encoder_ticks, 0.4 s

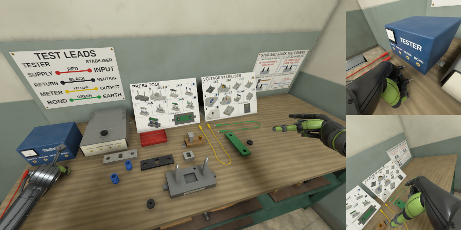R joints 58 91 -53 131 40 -48 132, 493 -330 314, 66 56 -50, 65 -76 -1, 72, tips 15 -12 123, 15 106 124, 6 43 74, -10 40 66, -21 39 60. L joints -8 42 12 100 6 -69 98, 430 555 -4, 47 -4 -88, -6 -100 1, 1, tips 18 -34 106, 19 -57 107, 6 -43 72, -10 -40 64, -21 -39 57. Torso joints 468. Base. Camera 108 8 602, 80 7 -59, 9 -100 0
2709,3087,1444,3537,2508,1504,3552,72,15,-12,123,15,106,124,6,43,74,-10,40,66,-21,39,60,1954,2522,2183,3181,2121,1260,3168,1,18,-34,106,19,-57,107,6,-43,72,-10,-40,64,-21,-39,57,468,0,0,2048

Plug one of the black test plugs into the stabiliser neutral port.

2709,3087,1444,3537,2508,1503,3552,71,15,-12,123,15,106,124,6,43,75,-10,40,66,-21,39,60,1953,2521,2183,3181,2120,1261,3168,0,18,-37,105,19,-55,106,7,-44,66,-10,-40,58,-21,-40,53,468,0,0,2048
